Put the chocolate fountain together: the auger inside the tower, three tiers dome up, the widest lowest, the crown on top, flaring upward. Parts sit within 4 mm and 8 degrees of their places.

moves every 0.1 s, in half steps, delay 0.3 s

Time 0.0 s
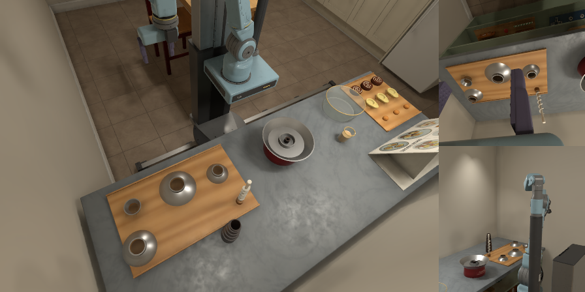C558 R473618406499600500587501549072e517570474

hold
B500497500
B500488500
B500475500
B500463500
B500452500
B500444500
B500441500
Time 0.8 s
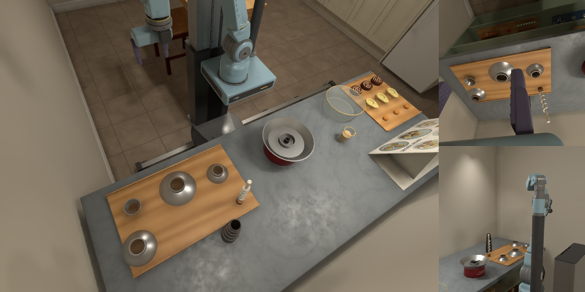C558 R467617402499600500587501549072e513570472

B500439501
B500438501
B500442500
B500447500
B499454500
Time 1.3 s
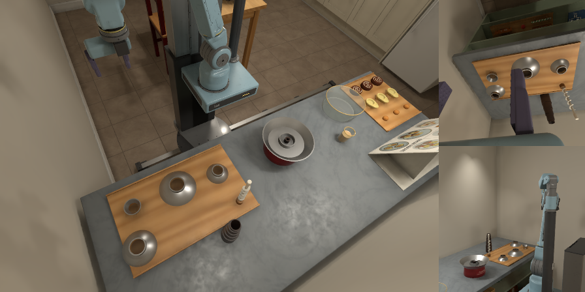C558 R443617389499600500587501549072e487570457

B499465500
B500476500
B501488500
hold
hold
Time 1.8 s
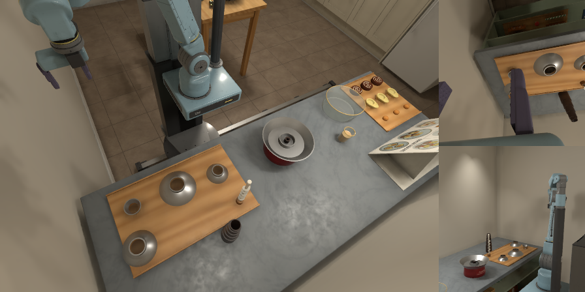C558 R418618375499600500587501549072e463570444

hold
hold
hold
hold
R507502495500504498500
R514504488503512496500
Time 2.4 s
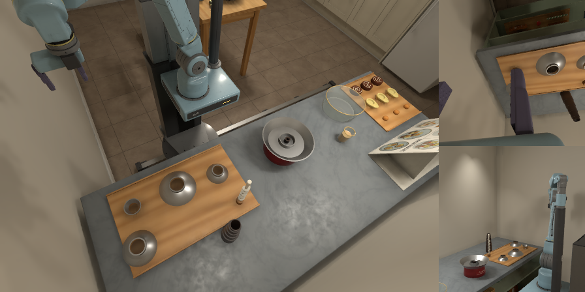C558 R417618374499600500587501549072e461570442

R526510478505520495500
R536514467505528493500
R545516463508534491500
R547514461508536491500
R547516459508536491500
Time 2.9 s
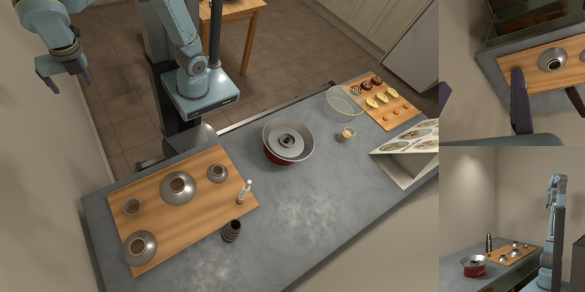C558 R421619370503600502592497539072e460571440

R547516459508536491500
R547516459506536491500
R547516459506536489500
R547516461508536489500
R545518459508536491500
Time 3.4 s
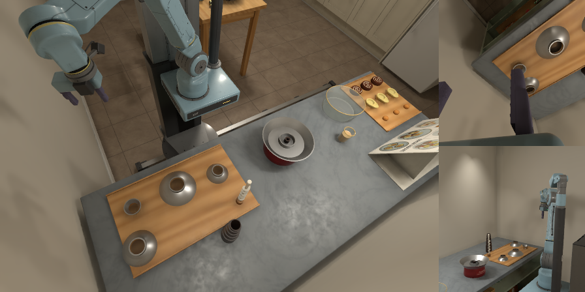C558 R432623361511599506599488509072e459573432

R547516459508536491500
R547516461506536491500
R547516459506536489500
R547516459508536491500
R548516457508536491500e498514473
